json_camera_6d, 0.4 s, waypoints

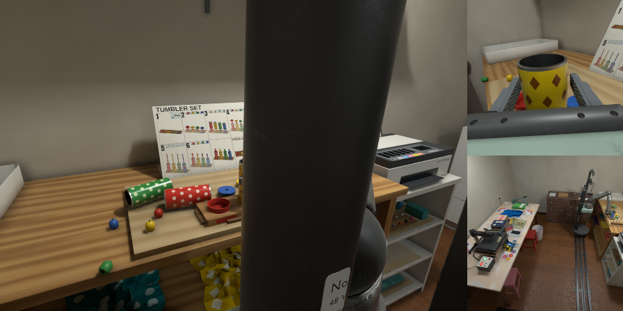R 30 56 750, -100 -4 8, 9 -33 94, 75. Base. Camera 419, 1 -95 -33
{"arm": {"position": [0.030, 0.056, 0.750], "rotation": [0.015, -0.944, -0.330, 0.087, -0.328, 0.941], "gripper": 0.075}, "base": [0.000, 0.000, 0.000]}

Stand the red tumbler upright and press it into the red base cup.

{"arm": {"position": [0.036, 0.045, 0.745], "rotation": [0.011, -0.944, -0.331, 0.087, -0.328, 0.941], "gripper": 0.075}, "base": [0.000, 0.000, 0.000]}
